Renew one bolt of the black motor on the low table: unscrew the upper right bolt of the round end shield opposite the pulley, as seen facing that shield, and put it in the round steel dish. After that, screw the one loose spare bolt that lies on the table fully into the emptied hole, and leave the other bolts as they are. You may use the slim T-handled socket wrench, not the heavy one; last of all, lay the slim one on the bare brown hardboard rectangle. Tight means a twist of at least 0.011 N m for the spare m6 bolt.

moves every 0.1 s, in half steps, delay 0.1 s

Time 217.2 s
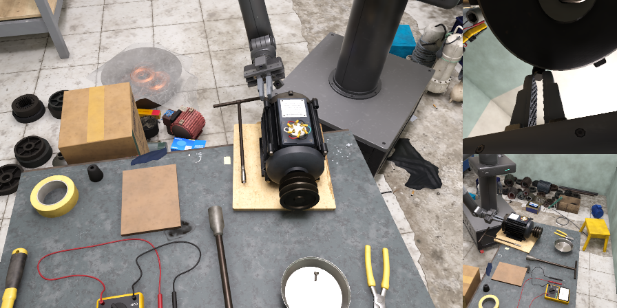C551 R525673440498500400594466499009e507581534

R498500499501500427500
R498502499499500413500
R498502499499500411500
R498502499499500411500
R498502499499500418506
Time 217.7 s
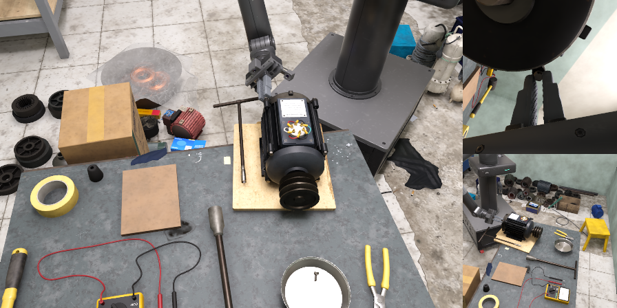C551 R524674440498500400550414499009e507580532

R500502500500500449500
R500500500
R500500500499500502500e502502507
R500498500500500513500
R500498500499500542500
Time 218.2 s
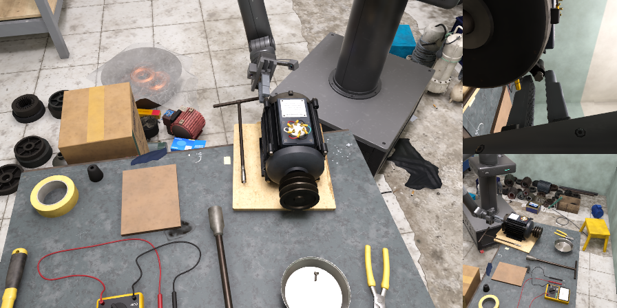C551 R524674440498500400524403500015e507581532

R502496501499500573500
R502496501501500587500
R503496499501500589500
R504498499501500589500e501502509
R504498499501500582492
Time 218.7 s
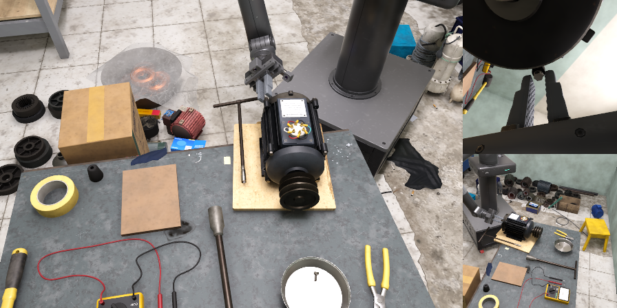C551 R525673440498500400580441499015e507580533

R502498501500500551500
hold
R500498500501500498500
R500500500500500487500
R498500499499500458500
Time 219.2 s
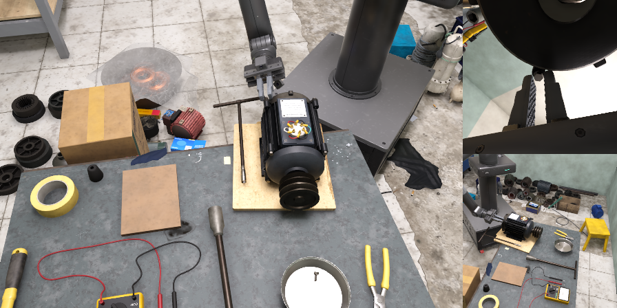C551 R525673440498500400594466498010e507580533

R498502499499500426500
R498502499499500413500
R498502499499500411500
R498502499499498411500
R500502500500498416506e500502500
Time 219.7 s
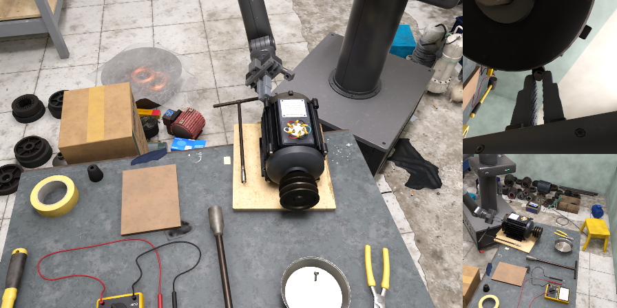C551 R524674440498500400550413499009e507580532

R500502500500500449500
hold
R500498500499500502500
R500498500500500513500
R500498500501500542500
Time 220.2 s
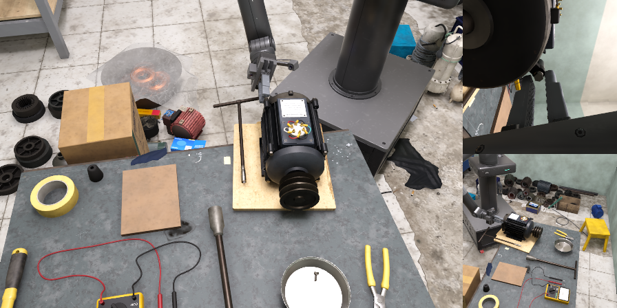C551 R524674440498500400523403500015e507581532

R502498501501500574500
R502496501501500587500
R503496499501500589500
R503496499500500590500
R504498499500500584500e501504509
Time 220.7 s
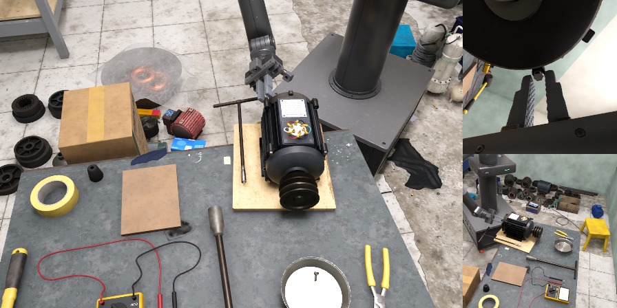C551 R524673440498500400581441498015e507580532

R502498501500500552500
hold
hold
hold
R502500501501500498492
R502500501499500496500
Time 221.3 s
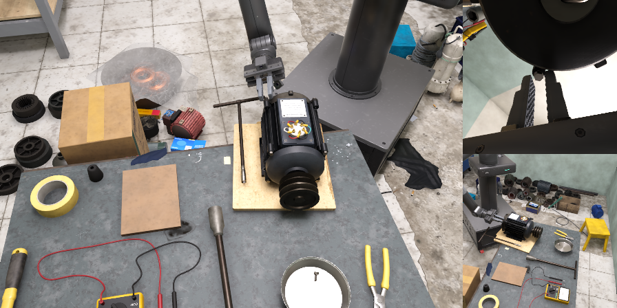C551 R525673440498500400595469498015e507580534

R499500502500500494500
R499500502500500487500
R498500499500500460500
R498502499500500429500
R498502499499500413500
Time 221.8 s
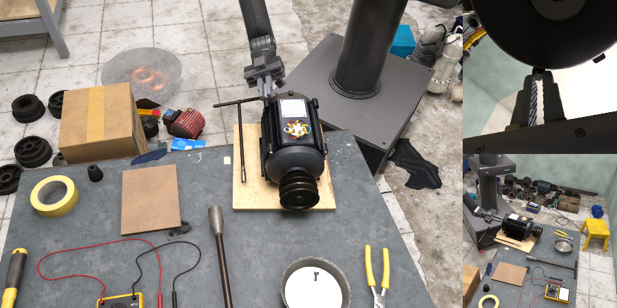C551 R525673440498500400586448498009e507580533

R498502499500500410500
R498502499500498410500
R499502497499498418506
R501502498500500449500e501504503
R501500498499500485500
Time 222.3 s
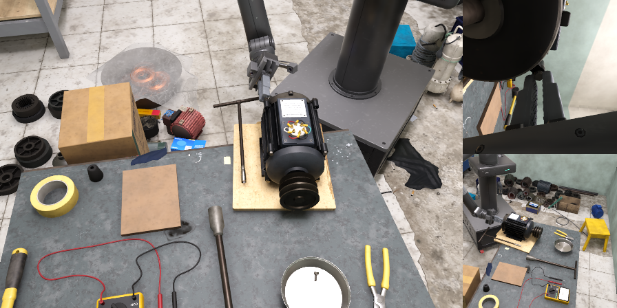C551 R524674440498500400524403499009e507580532

R500500500499500502500
R500500500500500513500
R500498500501500542500
R502496501499500573500
R502496501499500586500
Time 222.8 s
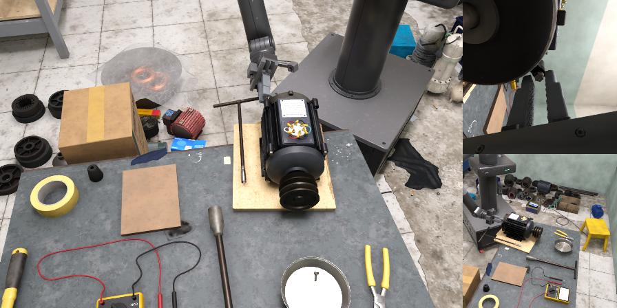C551 R524674440498500400542409499015e507581532

R502496501501500589500
R503496499501500589500
R504498499500502584492
R504498501500502551500e501504509
R502498501499500515500e501502509
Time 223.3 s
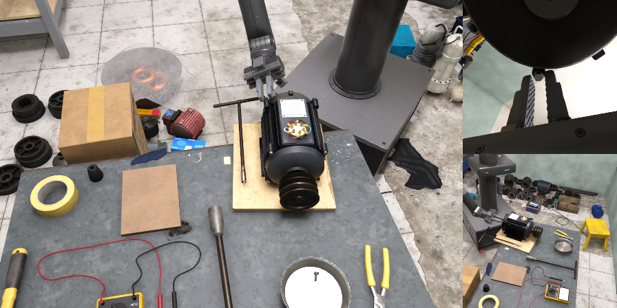C551 R525673440498500400594466498015e507580533

R500500500501500498500
R500500500500500487500
R498500499499498458500
R498500499499498426500
R498502499501500414500
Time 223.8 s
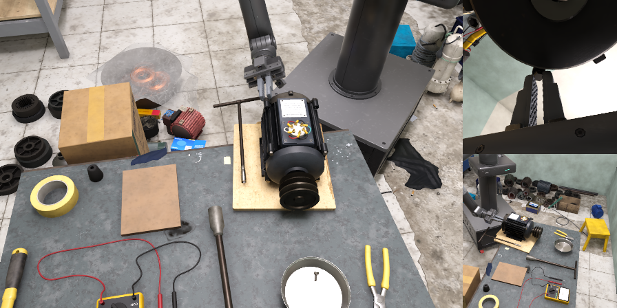C551 R525673440498500400585448499009e507580533

R498502499499500411500
R498502499500500410500
R498502499500500416506e500504500
R501502498500500449500
R501500498499500485500
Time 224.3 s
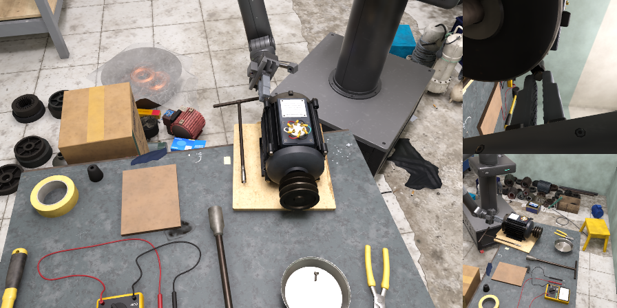C551 R524674440498500400524403499009e507581532

R501500498499500504500
R500500500500500513500
R500498500501500542500
R502496501499500573500
R502496501499500586500
